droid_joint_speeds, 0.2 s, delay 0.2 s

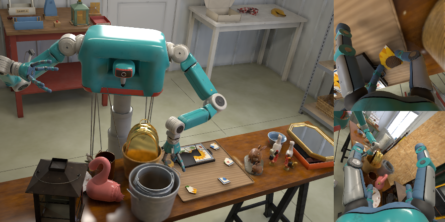R joints 8 49 26 116 132 -78 48, 352 -310 438, 20 98 -7, 98 -20 -5, 126, tips 0 -73 123, 72 0 123, 0 72 123, -72 0 123. L joints 30 45 -48 105 -129 90 6, 389 257 38, 1 0 -100, 69 -72 1, 37, tips 0 24 123, 91 0 112, 0 -26 123, -91 0 112. Torso joints 499. Base. Camera 1856 43 1215, -85 10 -51, 5 99 11

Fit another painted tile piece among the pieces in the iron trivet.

[0.00, 0.00, 0.00, -0.01, 0.00, 0.00, 0.00, 0.00, 0.000, 0.000, 0.000, 0.000, 0.000, 0.000, 0.000, 0.000, 0.000, 0.000, 0.000, 0.000, -0.48, 0.10, 0.56, 0.43, -0.15, 0.21, 1.47, 0.82, 0.000, 0.000, 0.000, 0.000, 0.000, 0.000, 0.000, 0.000, 0.000, 0.000, 0.000, 0.000, 0.000, 0.000, 0.000, 0.00]
